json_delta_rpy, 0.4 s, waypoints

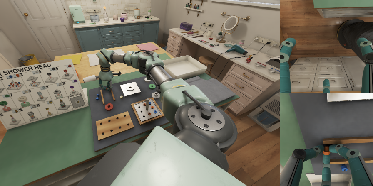R 624 -357 33, 8 13 -99, -47 88 7, 13, tips 0 -15 147, 14 8 147, -11 6 147. L 367 355 261, 0 0 -100, 0 -100 0, 142, tips 0 82 147, 71 -41 147, -71 -41 147. Base. Head -51 45. Camera 77 -63 557, 44 -55 -71, -77 -63 0

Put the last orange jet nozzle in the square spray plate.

{"right": {"position": {"x": -0.5, "y": 0.6, "z": 3.5}, "rotation": {"roll": 0.1, "pitch": 0.1, "yaw": 0.0}, "grip": 0.00, "thumb": {"thumb_x": 0.0, "thumb_y": 7.2, "thumb_z": -3.5}, "index": {"index_x": -8.2, "index_y": -4.8, "index_z": -4.1}, "middle": {"middle_x": 9.7, "middle_y": -5.5, "middle_z": -5.5}}, "left": {"position": {"x": 0.0, "y": -0.1, "z": 0.0}}, "base": {"forward": -0.1, "left": -0.1, "turn_left": 0.0}}
